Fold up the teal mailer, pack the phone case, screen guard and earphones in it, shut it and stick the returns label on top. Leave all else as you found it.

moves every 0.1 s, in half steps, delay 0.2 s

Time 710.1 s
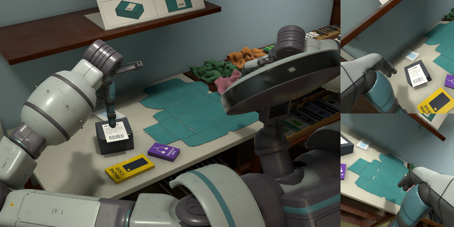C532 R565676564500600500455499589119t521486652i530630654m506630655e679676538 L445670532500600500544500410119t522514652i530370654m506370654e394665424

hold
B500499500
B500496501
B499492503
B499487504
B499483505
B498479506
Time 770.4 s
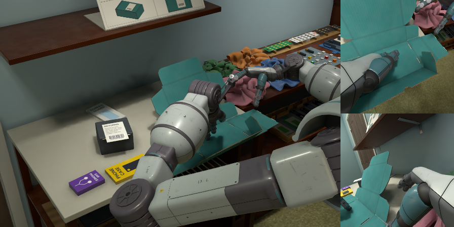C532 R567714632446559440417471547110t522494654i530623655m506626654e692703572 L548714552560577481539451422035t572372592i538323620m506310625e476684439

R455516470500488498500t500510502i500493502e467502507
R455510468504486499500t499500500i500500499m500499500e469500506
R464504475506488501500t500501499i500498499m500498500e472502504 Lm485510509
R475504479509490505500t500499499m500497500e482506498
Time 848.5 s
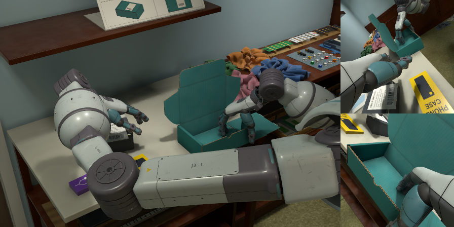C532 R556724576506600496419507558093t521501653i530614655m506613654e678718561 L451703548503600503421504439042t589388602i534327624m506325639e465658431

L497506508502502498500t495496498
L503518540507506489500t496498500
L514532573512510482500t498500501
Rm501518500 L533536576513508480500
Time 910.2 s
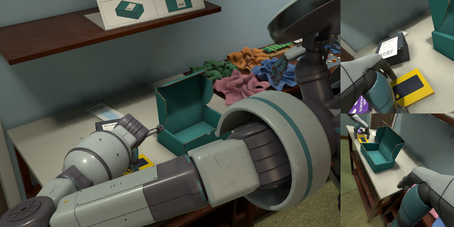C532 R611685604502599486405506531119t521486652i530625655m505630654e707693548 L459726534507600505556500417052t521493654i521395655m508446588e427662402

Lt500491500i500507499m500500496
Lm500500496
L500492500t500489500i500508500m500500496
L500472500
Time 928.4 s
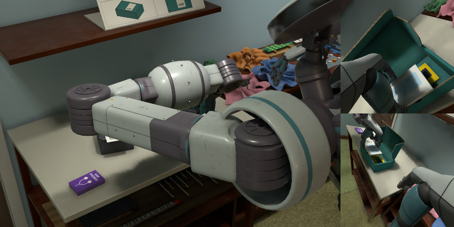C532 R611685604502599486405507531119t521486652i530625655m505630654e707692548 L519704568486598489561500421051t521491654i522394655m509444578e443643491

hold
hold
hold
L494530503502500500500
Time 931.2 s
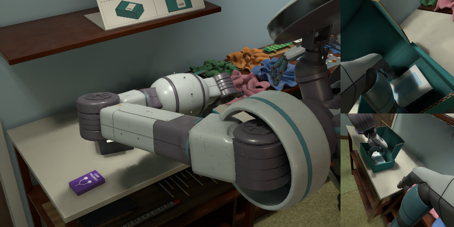C532 R611685604502599486405506531119t521486652i530625655m505630654e707693548 L517721578486599490561501421060t521497654i522388655m509445586e448651495

L500456500i500499500m500500502
L500420498e494456503
L498422488502500498500i500501500e487458492
L498444474505500493500t500496500i500505500m500500497e478476475
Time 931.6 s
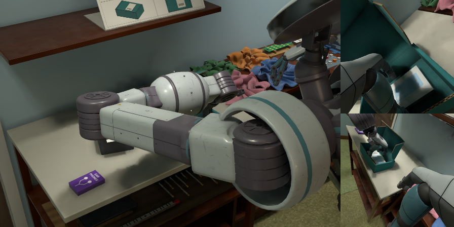C532 R611685604502599486405506531119t521486652i530625655m505630654e707693548 L517715578486599490561501421060t521497654i522387655m508446592e447647495

L493470450509500489500t500499500i500501500m500501500e463496449
L488484429512500482500t500497500i500503500m500500501e451512422
L484492415515498480500t500497500i500502500m500500502e442518401
L478492412515498480500e442516387
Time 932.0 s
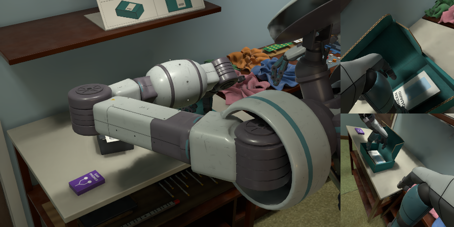C532 R611686605502599486405506531119t521486652i530625655m505630654e707693548 L516705571492600496561501421057t521495654i522390655m509446592e439645485

L458494417510500484500t500497500i500503500e445508376
L435496426507500489500t500501500i500499500e449500366
L419498437t500497500i500503500m500500498e457490367
L411498444t500499500i500501500m500501500e466484371
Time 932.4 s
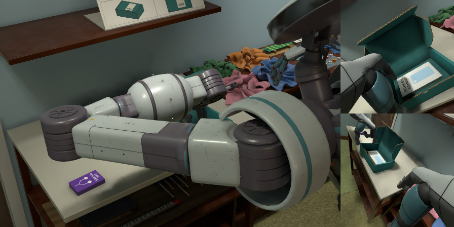C532 R611685604502599486405506531119t521486652i530625655m505630654e707693548 L510703553505600506561502421052t521492654i522393655m508446593e427647459

L407500452t500499500i500500499m500500499e475482376
L405500459t500495500i500504500m500500499e484482381
L404500461t500501500i500499500m500500501e490480382
L404500461t500497500i500503500m500500501e496482385
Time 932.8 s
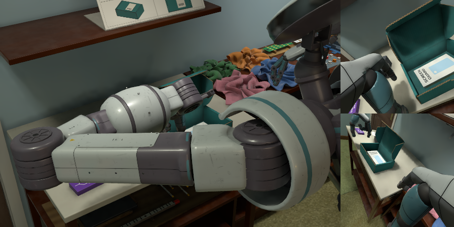C532 R611685604502599486405506531119t521486652i530625655m505630654e707693548 L491703542507600506562501421051t521491654i522394655m509446592e422643431

L402500461t500501500i500498500e503484391
L402500463e508486400
L402500463e511484404
L404500461e516486409
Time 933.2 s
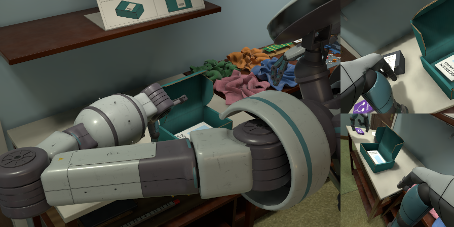C532 R611685604502599486405506531119t521486652i530625655m505630654e707693548 L470702534507600506562501421048t521489654i522395655m508446593e422640408

L404498461e519488417
L404500461e520488425
L404502461500498500500e519490431
L404502463e518488441
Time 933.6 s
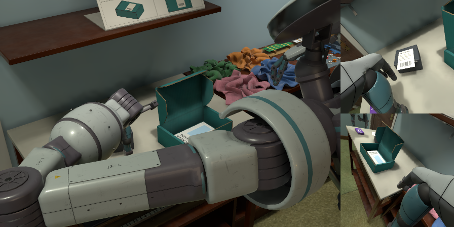C532 R611685604502599486405506531119t521486652i530625655m505630654e707692547 L449703526507600506562500421049t522489654i522394655m508446593e425637389

L415520467e516494451
L430540473
L457570484
L483584494
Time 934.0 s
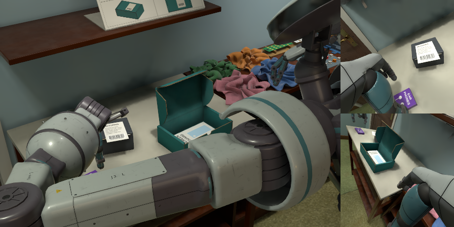C532 R611685604502599486405506531119t521486652i530625655m505630654e707693548 L430705518507600506562500422049t521490654i522394655m508446593e429636379

L498560500
L502522500
hold
hold
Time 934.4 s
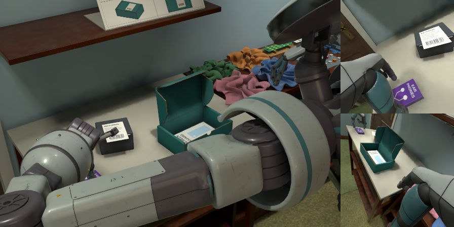C532 R610685604502599486405506531119t521486652i530625655m505630654e707693548 L426719517507600506562500422049t521490654i522394655m508446593e428638380

L500516500
L498534500
L498540500
L500534502
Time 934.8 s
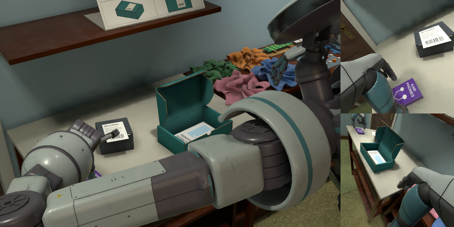C532 R611685604502599486405506531119t521486652i530625655m505630654e707693548 L426721517507600506562500422049t521490654i522394655m508446593e428639380

L502520502
hold
Lt501501500
hold
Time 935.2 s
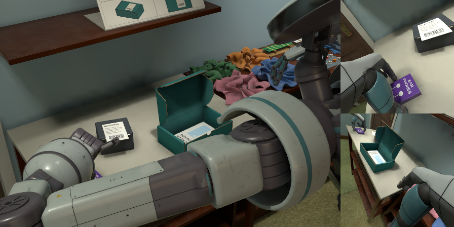C532 R611685604502599486405506531119t521486652i530625655m505630654e707693548 L426726517507600506562500422049t521489654i522394655m508446593e428640382

Lt501500500i500501500
L500504498t501501500i500499500
L500502498t501497500i500503500m500500499
Lt501493500i500507500m500500496
Lt501491500i501509500
Lt501490500i501509500m500500496
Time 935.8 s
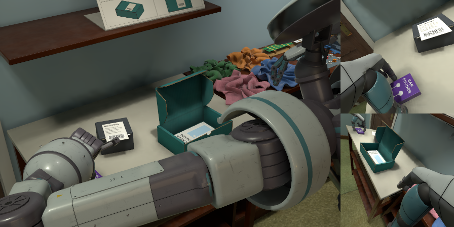C532 R611685604502599486405506531119t521486652i530625655m505630654e707693548 L426726517507600506562500422047t521488653i522396655m509446592e428640381

Lt501489499i501508499m500500496
Lt500489499i500508499m500500496
Lt500489499i500508499m500500496
Lm500500496
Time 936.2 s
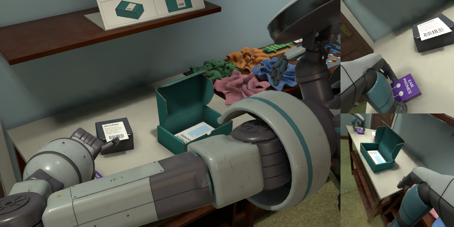C532 R611685604502599486405506531119t521486652i530625655m505630654e707693548 L426726517507600506562500422035t522481653i522404654m509446586e428640381

Lt500490499i500508499m500500496
L498498500t501489499i501508499m500500496
L498482500
L500460502i501509499m500499498
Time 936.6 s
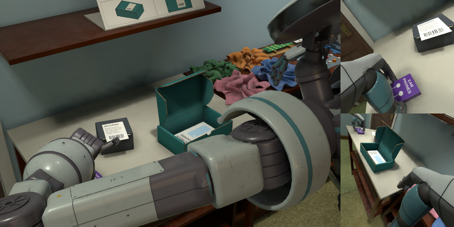C532 R611685604502599486405506531119t521486652i530625655m505630654e707693548 L426726517507600506562500422034t521480653i521405654m509446581e428640381

L500428502
L504406501e503472490
L515408506
L532430514
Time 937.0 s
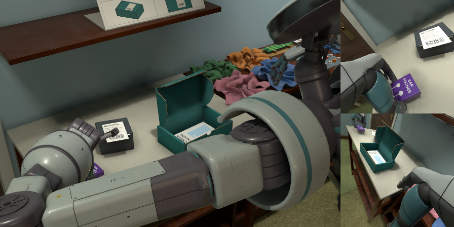C532 R611685604502599486405506531119t521486652i530625655m505630654e707693548 L426712517507600506562501422034t522480653i521405654m509445579e429637379

L558462524
L584488535
L596500539
L600502541
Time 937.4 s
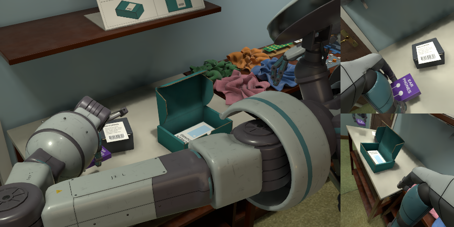C532 R611685604502599486405506531119t521486652i530625655m505630654e707693548 L435702520507600506562501422034t522480653i521405654m509445579e428635381

L602500540500502500500t499490499m500499499e480508577
L602500538e484508587
L600500539e484510591
L602502540
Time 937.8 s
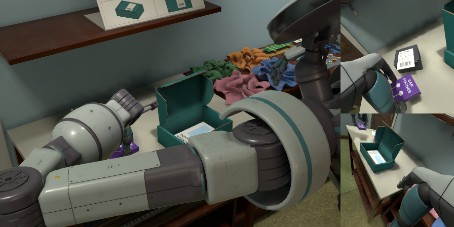C532 R611685604502599486405506531119t521486652i530625655m505630654e707692548 L457702529506600506562501421035t521480653i521405654m509444579e424638396

L600500541
L600498541e497516613
L600502541e505512622
L599500545e511516626
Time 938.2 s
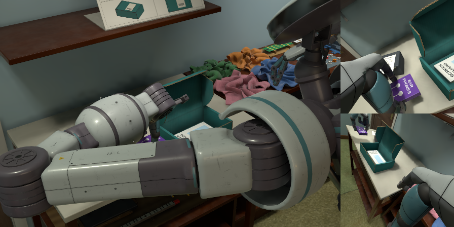C532 R611685604502599486405507531119t521486652i530625655m505630654e707692548 L481703538506600506562501421035t520480653i521405654m509444578e421642423

L594500554e520520629
L589502562e528518631
L584504569e536514630
L577504574500502500500e541514620
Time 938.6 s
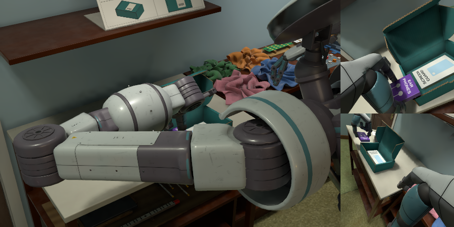C532 R611685604502599486405507531119t521486652i530625655m505630654e707692548 L500703548506600506562501421035t520480653i521405654m509444578e423645444

L567502576e543514605
L557502575e543508593
L531506577e536506570
L507508578e527504549
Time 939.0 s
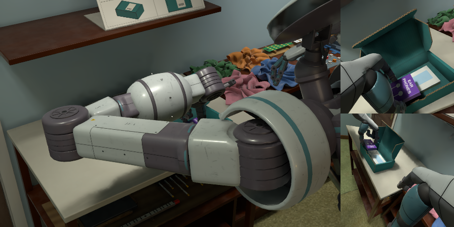C532 R611685604502599486405507531119t521486652i530625655m505630654e707692548 L517703566506600505561500421035t520480653i521405654m509444578e434648475

L497504549e513504522
L496502517e503500506
hold
hold
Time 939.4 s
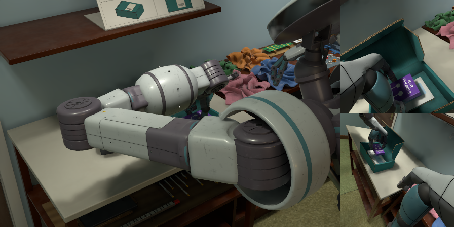C532 R611686605502599486405506531119t521486652i530625655m505630654e707693548 L518705577506600505561500421035t520480653i521405654m509444578e438649482

hold
hold
L493528507
L489556510
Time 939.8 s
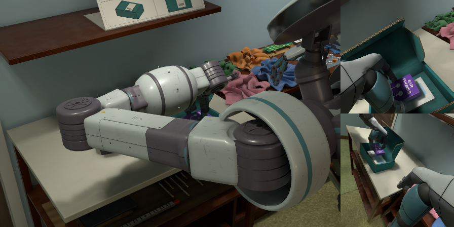C532 R611685604502599486405506531119t521486652i530625655m505630654e707693548 L518705576506600506561501421035t520480653i521405654m509444578e438649482

L493566507e503534494
L498554502e503524495
L500538500
L500520500
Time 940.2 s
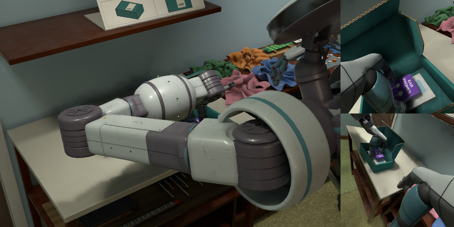C532 R611685604502599486405506531119t521486652i530625655m505630654e707693548 L517717578506600506561501421035t520480653i521405654m509444578e439655481

hold
Lt501493499i501507499
Lt500498500i500502500
Lt500501500i500499500
hold
Lt500501500
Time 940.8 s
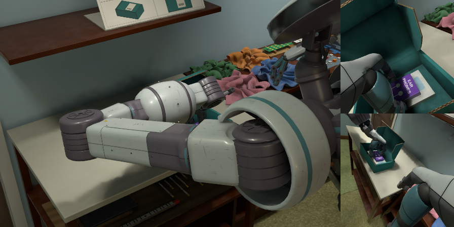C532 R611685604502599486405506531119t521486652i530625655m505630654e707693548 L517719578507600506561501421036t520480653i521404654m509444578e439656481

Lt500501500i500499500
Lt500503500i500498500
Lt500503500i500498500
Lt500502500
L500498500t500504500i500497500m500501506
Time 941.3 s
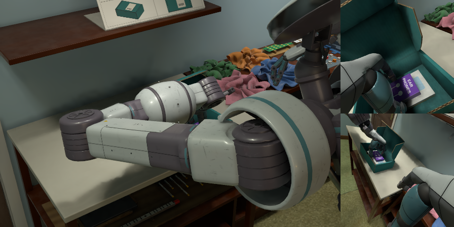C532 R611685604502599486405506531119t521486652i530625655m505630654e707693548 L517719578506600506561501421039t520483653i521401654m509444578e439656481

Lt501503500m500500507
Lt501502500m500500507
Lm500500507
Lm500501506
Lm500501506
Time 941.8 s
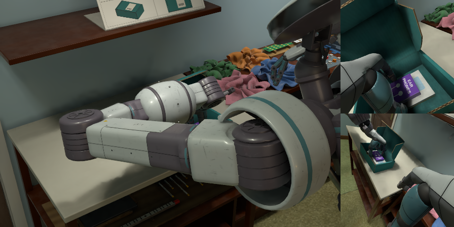C532 R611685604502599486405506531119t521486652i530625655m505630654e707693548 L517719578506600506561501421044t521486653i521398654m509444586e439656481

hold
hold
L500468500
L502436498e495464505
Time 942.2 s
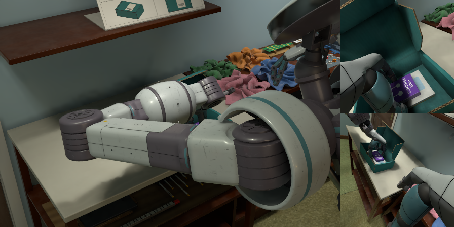C532 R611685604502599486405506531119t521486652i530625655m505630654e707693548 L517719578506600506561501421044t521486653i521398654m509445592e439656481

L503430495e497458508
L509444491498500502500e499468510
L519454477496500503500e504474514
L526460470495500505500
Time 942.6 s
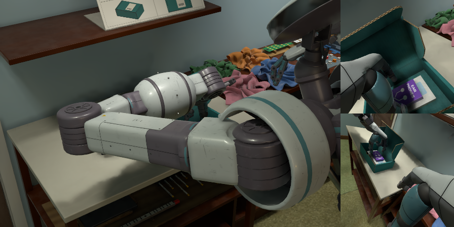C532 R611685604502599486405506531119t521486652i530625655m505630654e707693548 L517708577506600506561501421044t521486653i521398654m508445593e438649482

L519478479
hold
L500500500
L498500500
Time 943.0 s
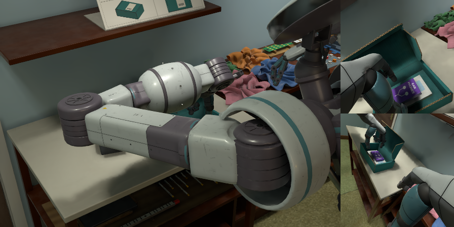C532 R611685604502599486405506531119t521486652i530625655m505630654e707693548 L521701572504600504561501421044t521486653i521398654m508445593e439646484

hold
hold
B495499500
B483497500
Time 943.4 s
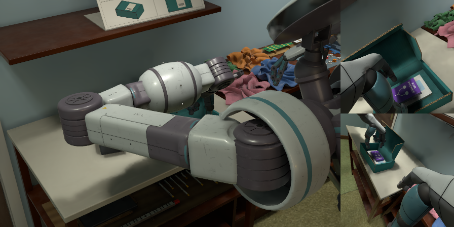C532 R611685604502599486405506531119t521486652i530625655m505630654e707693548 L521701572504600504561501421044t521486653i521398654m508445593e439646484

B468494500
B458493500
B458493500
B469495500
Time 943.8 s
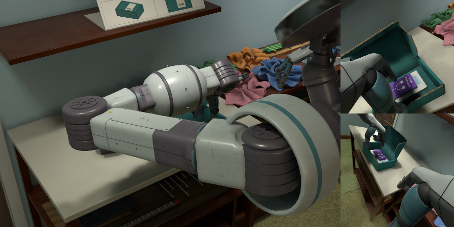C532 R618686596502599485405507531119t521486652i530625655m505630654e715692539 L529701564504600503561500421044t521486653i521398654m508445593e447646476

B486498500
hold
hold
hold
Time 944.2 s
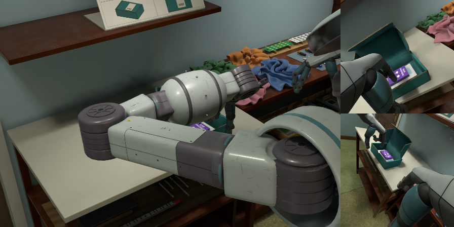C532 R625685589502599486405506531119t521486652i530625655m505630654e721693533 L535701557503600504561501421044t521486653i521398654m508445593e453646469

hold
hold
hold
hold
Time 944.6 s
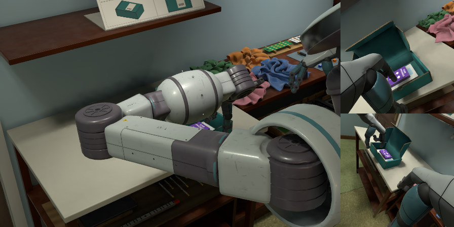C532 R625685590502599486405506531119t521486652i530625655m505630654e720693533 L535700558504600504561501421044t521486653i521398654m508445593e453646470

hold
hold
Rt501500500i500505498
Rt522513503i501511496m501504500
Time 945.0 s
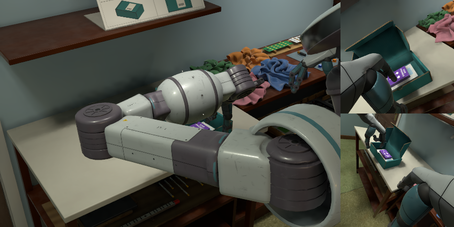C532 R624685590502599486405506531119t521486652i530625655m505630654e720693533 L535701558504600504561501421044t521486653i521398654m508445593e453646470

Rt559547496i503524489m501516497
Rt574584475i506542475m501538490
Rt549607450i507544468m500549478
Rt498601443m500536481
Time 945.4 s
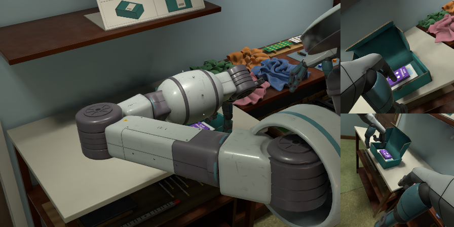C532 R624685590502599486405506531100t578525649i532645647m506647652e720693533 L535701558504600504561501421044t521486653i521398654m508445593e453646470

Ri503514485
Rt481528481i501504495m500510490
Rt488509495i500502497m500507492
R498506498500498502500t493504499 L498494502i500501500
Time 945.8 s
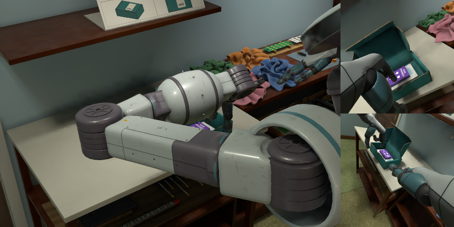C532 R624685590502599486405506531036t581622594i537675623m506683633e720693533 L535701558504600504561501421044t521486653i521398654m508445593e453646470

R484534490503488510500 L497468519496508501500t500499500
R471564482506476515500t497501501 L493438535492514503500t500498500i500502500
R464582477507470519500 L490422544490516503500t500497500i500503500e507442519
R461582479507470521500t500500499 L490422544490518503500t501490500i501510500m500500498e506440517
